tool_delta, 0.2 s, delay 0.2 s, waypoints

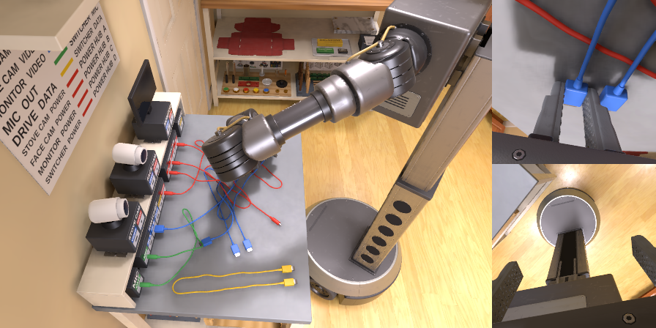R 343 412 1037, 0 100 0, 60 0 80, 110. L 70 908 787, 23 89 39, -87 0 50, 20. Base. Camera 924, -1 78 63, 100 1 0

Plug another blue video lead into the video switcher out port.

R500500500 L502503476501500501480 B500500500
